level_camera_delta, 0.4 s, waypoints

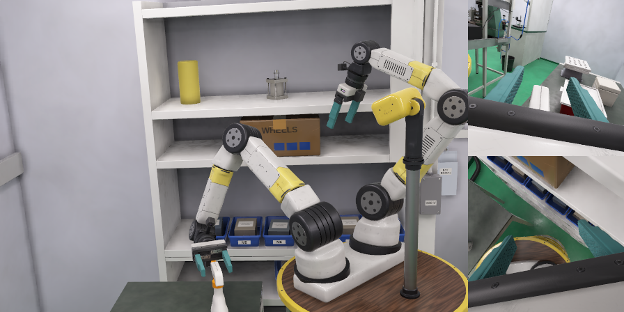R 351 378 1868, -27 92 28, 71 0 70, 100. L -93 729 1483, 22 6 -97, -98 0 -22, 70. Camera 1709, -1 25 97, 100 6 0

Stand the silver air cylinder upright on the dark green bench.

R448425543521506519470 L469429458517496504500
